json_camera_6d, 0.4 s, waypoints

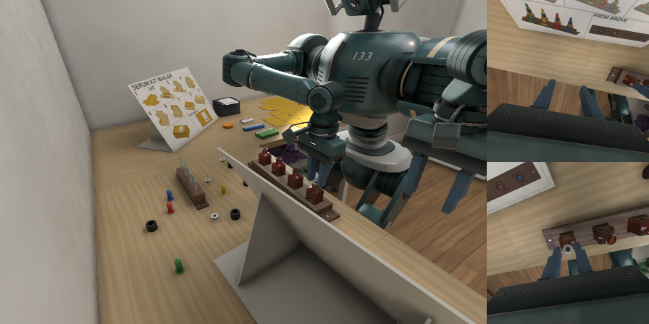R 187 43 635, 4 87 49, -48 -41 77, 26. L 305 54 405, 4 87 49, -49 -41 77, 47. Base. Camera 454, -4 -87 -49
{"right": {"position": [0.187, 0.043, 0.635], "rotation": [-0.874, 0.270, -0.405, -0.484, -0.409, 0.773], "gripper": 0.026}, "left": {"position": [0.305, 0.054, 0.405], "rotation": [-0.869, 0.269, -0.416, -0.494, -0.409, 0.767], "gripper": 0.047}, "base": [0.000, 0.000, 0.000]}

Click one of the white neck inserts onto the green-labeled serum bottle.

{"right": {"position": [0.188, 0.044, 0.636], "rotation": [-0.874, 0.270, -0.405, -0.484, -0.409, 0.773], "gripper": 0.015}, "left": {"position": [0.305, 0.055, 0.405], "rotation": [-0.869, 0.269, -0.416, -0.494, -0.408, 0.767], "gripper": 0.047}, "base": [0.000, 0.000, 0.000]}
